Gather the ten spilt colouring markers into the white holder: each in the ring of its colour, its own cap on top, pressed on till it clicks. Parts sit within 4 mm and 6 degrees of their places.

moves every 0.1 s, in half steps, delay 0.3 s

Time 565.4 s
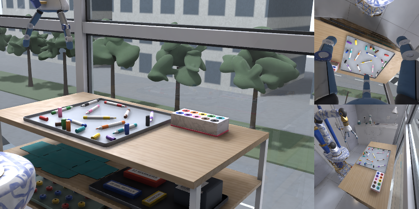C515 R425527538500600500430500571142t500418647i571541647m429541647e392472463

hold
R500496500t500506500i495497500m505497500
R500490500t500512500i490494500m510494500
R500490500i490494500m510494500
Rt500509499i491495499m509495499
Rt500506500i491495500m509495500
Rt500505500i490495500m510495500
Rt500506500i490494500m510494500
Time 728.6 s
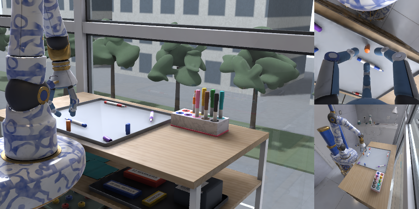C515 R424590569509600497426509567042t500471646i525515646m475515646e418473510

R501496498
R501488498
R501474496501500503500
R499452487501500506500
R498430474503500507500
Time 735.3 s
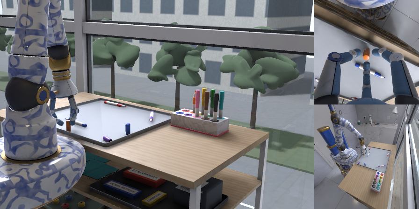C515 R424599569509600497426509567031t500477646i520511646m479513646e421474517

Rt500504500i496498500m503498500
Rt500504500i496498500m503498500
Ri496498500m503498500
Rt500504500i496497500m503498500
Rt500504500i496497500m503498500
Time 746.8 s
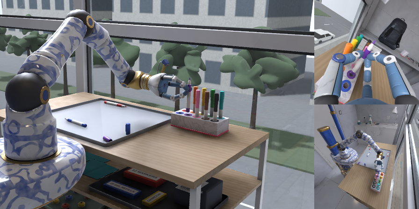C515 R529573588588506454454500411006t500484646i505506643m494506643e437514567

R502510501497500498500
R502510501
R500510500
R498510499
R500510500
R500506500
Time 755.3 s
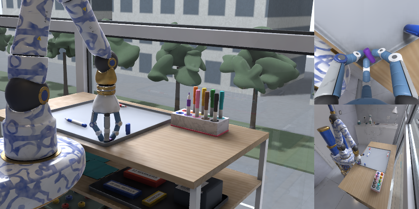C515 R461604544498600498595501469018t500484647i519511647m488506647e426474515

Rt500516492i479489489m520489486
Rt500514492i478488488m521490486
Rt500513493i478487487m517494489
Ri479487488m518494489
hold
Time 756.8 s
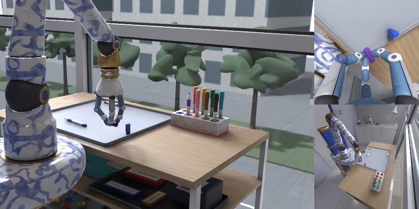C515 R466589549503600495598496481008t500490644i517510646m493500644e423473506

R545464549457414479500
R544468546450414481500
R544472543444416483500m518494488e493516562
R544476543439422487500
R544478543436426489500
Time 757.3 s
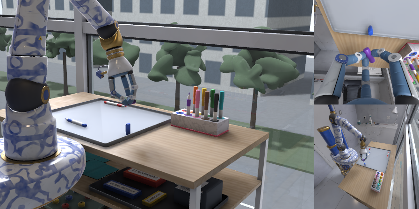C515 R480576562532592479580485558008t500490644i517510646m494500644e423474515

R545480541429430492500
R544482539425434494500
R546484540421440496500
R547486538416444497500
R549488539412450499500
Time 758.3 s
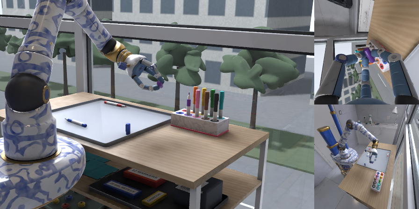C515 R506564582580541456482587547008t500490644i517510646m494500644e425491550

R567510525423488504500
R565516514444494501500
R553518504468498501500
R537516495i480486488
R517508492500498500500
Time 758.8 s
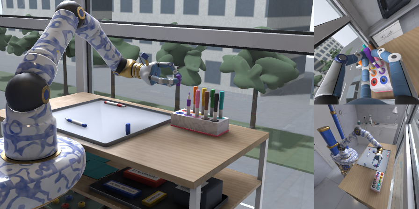C515 R522564591588507453474590464008t500490644i517510646m494500644e431509566

hold
hold
R500508500
R502516501502500501500
R502520501
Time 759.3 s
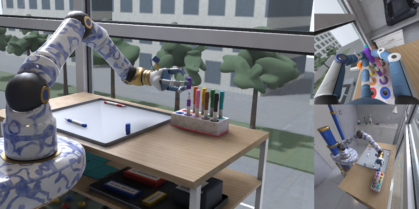C515 R530567591589501454474583452008t500490644i518510646m494500644e435515569

R500522500
R500524500
R500526500
R500524500
R500522500
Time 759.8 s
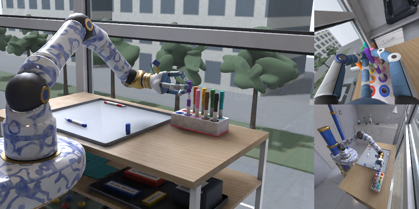C515 R530571591589502454474584452008t500490644i518510646m494500644e436517570

R500516500
R500510500
Ri479488488m517494488
R500504500499500502500
hold
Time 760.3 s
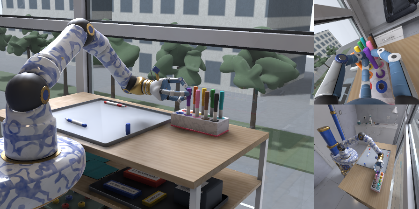C515 R530577591589501454474584452008t500490645i518509646m494500644e437521571

hold
R500502500t500509495i484491492m513496492
R497500501t500503499i494497498m505499498
R493498503t500499500i501500500m499500500
R489496505t500499500i501501500m499501500
R485492509t500499499i501501499m499501499
R477486513501500503500t500498499i501501499m498501499
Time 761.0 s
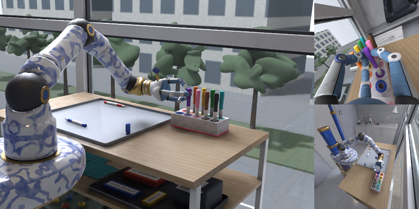C515 R530577591589502454473583452010t500489645i519509646m493499644e437521572

R461476522502498518500t500493500i504502500m494504500
R448470533502498540500t500490501i506504500m488509502
R437470545501494560500t500491502i504503501m488510503
R429476556500488577500t500494501i501502500m491508502
R424486565501482582500t500497501i498500500
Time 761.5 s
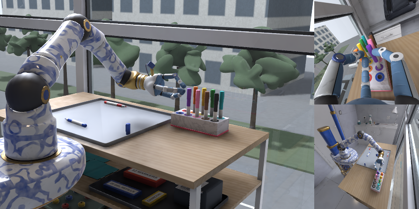C515 R523574595588510455466581452018t500484645i522511646m489502644e434517570

R422496571504478582500i497499500m498503500
R419506576506474578500
R419512576508472572500t500499500
R417520579511470567500
R415528583513470564500
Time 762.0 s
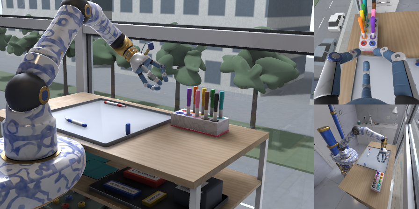C515 R503572612567566467429544445034t500476646i523513646m479512646e436503560

R415536583515470558500
R413542584516470551500
R412552583517472547500
R416558581517478540500
R429560568513484528500
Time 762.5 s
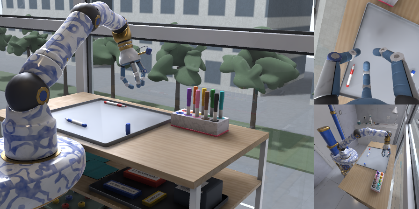C515 R479579635526596489431510428034t500475646i522513646m479512646e443509562

R445560555509490515500
R466550533504496508500
R485536516
R497518505
hold
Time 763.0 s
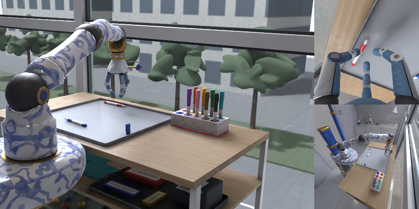C515 R459594653501600501442502419034t500475646i522513646m479513646e443525571

hold
hold
R500518500
R499534502502498501500
R499536502
R502530501
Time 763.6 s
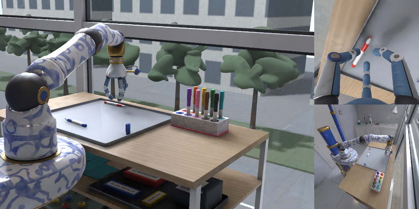C515 R459597654501600502442502419034t500475646i522513646m479513646e443529573

R500522500
R500514500
R500506500
Ri500500501m500500501
hold
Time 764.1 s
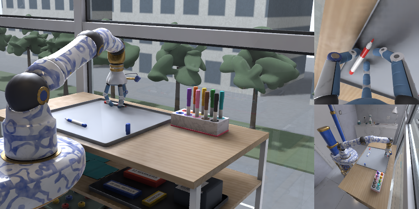C515 R458605654500600502443502418034t500475646i522513646m479513646e444531573

hold
Rt500505500i497498500m503498500
Rm504498500
Ri496498500
Rt500505500m503498500
Ri497499501m503498501
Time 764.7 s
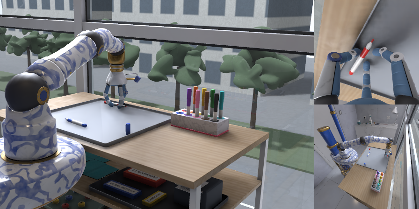C515 R458605654500600502443502418033t500476646i521512646m479512646e444531573

Rt500505500i497499501m503498501
Rt500503500i497498501m503498501
Rt500499500i496498500m500499500
Ri496497500m499500500
Ri495497500
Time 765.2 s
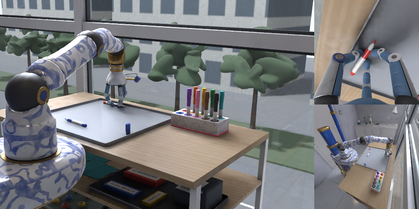C515 R458605654500600502443502418022t500482647i517510646m483510647e444531573

Ri496497500
Ri496497500
Rt500509496i492495495m510494495
Rt500518491i483489488m520488488
Rt500524487i477485482m526484482
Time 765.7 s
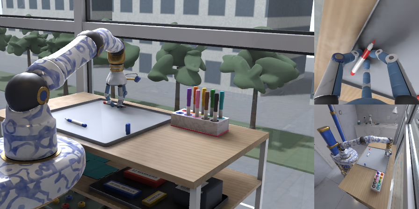C515 R458605654500600502443502418020t500481647i513508647m483510647e444531573

Rt500522488m520487485
Rm517488487
Ri483487486
hold
hold
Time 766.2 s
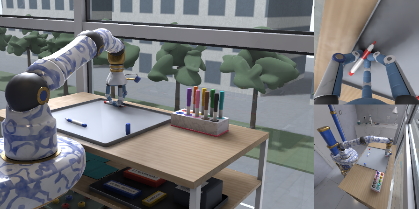C515 R459605654500600503443502418006t500483646i505506642m494506642e444531573

R499492497
R502476497
R512448489498500499500
R524428478496500495500
R544418462490498482500
R560416449481496466500
R570426441472494451500
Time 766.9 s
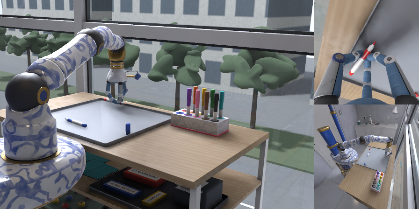C515 R460600653501600502443502418006t500483646i505506642m494506642e444528572

R577442438466494442500
R581454436462494437500
R582462434460494433500
R584470433459494432500
R583476435457496434500
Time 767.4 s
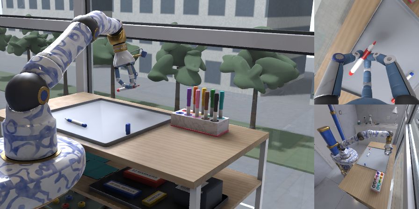C515 R476581640533593485447505415006t500483646i505506642m494506642e440518569

R587484433456496435500
R590490432456496435500
R596496431459498439500
R596502434463500447500
R589508441473500461500
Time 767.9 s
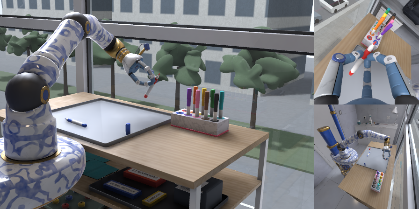C515 R500572621577550460454501411006t500483646i505506642m494506642e433516570

R575512451483500475500
R555514464492500487500
R533510479
R515506491
hold
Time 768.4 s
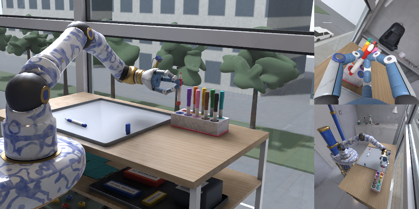C515 R524571605588503453453495412006t500483646i505506642m494506642e436524573

hold
hold
R498506499
R498514499
R500516500
R500514500
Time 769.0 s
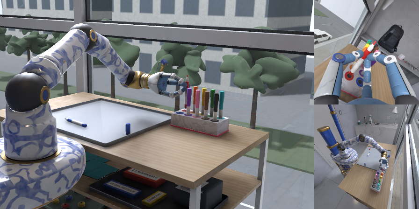C515 R528573602588501453454494412006t500483646i505506642m494506642e438525573

R500510500
hold
hold
hold
R500510500
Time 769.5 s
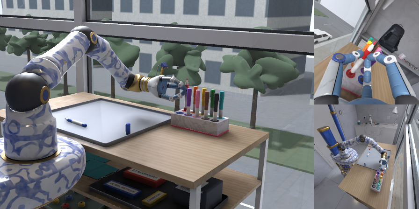C515 R528576602588501453454494412006t500483646i505506642m494506642e438528574

R500522500
R500536500
R500542500i484486486
R500534500
R500520500
R500508500
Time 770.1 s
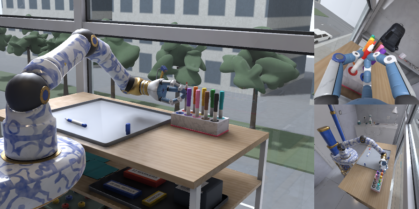C515 R528581602588501453453494412006t500483646i505506642m494506642e439531575

hold
hold
hold
Rt500511495i491492494m509494494
R497498501t500501500i499500500m501500500
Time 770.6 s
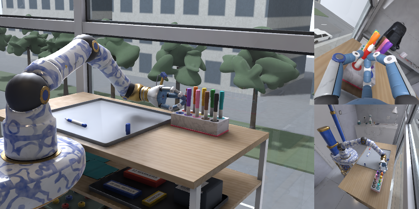C515 R528586602588501453453494412006t500483646i505506642m494506642e439535576

R494496501t500499500i501500500m499500500
R491496503t500499500i501501500m499501500
R486492507t500499499i502501499m498501499
R476488511502500504500t500498499
R456478512508500513500t500491500i512505502m490505502
R435470512517500525500t500490501i515506503m486506504
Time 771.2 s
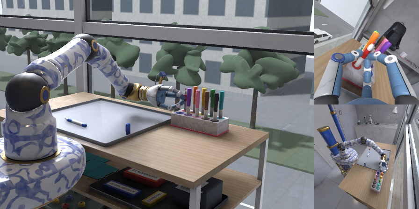C515 R526585602588501453454494412010t500481646i507508643m492507643e439534576

R411466508527500539500i515506503m486506504
R392470503535502552500i510504502
R381476499539504554500m495502501
R376484495537506553500
R373492493535508552500
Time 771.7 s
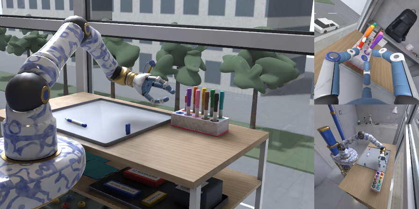C515 R510580606586527456455498411036t500471647i521514646m479513646e433519571

R371496492534508551500i501500500
R371502492529508548500
R368506493527506546500m499500500
R368508493526506544500
R368510490525508543500
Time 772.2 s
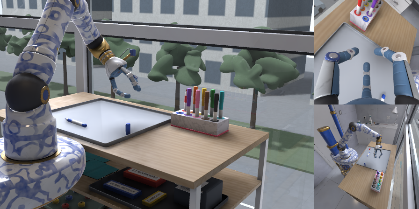C515 R475578605560574470450505413042t500471647i525515646m475514646e429495554

R368516490521508540500
R365520490520508539500
R365524490517506535500
R367528491517506533500
R370532491514506530500
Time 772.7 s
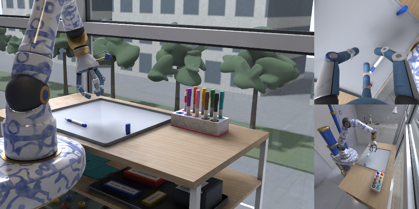C515 R439582604528595486444505418042t500471647i525515646m475514646e425484540

R372538490511504527500
R392542493510504518500
R412542495507502512500
R446536498
R474528500
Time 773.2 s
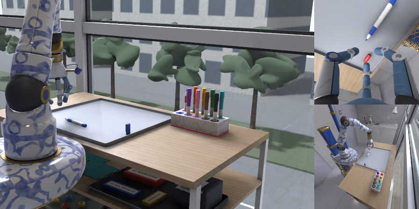C515 R404590602504600498439501420042t500471647i525515646m475514646e421482536

R491516499
hold
hold
hold
R502516501499500502500t500506499i496498500m504498500
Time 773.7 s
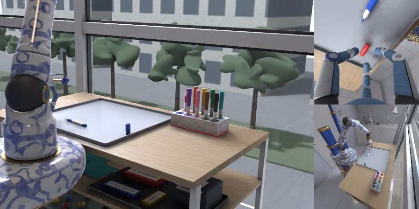C515 R394597601501600500439501421042t500471647i525515646m475514646e418484541

R501532503
R501536503t500505500i496498500
R500530500t500504500i496497500m504498500
R500520500500502500500t500504500i496497500m504498500
R500514500t500505500
Rt500504500i496498500m503498500
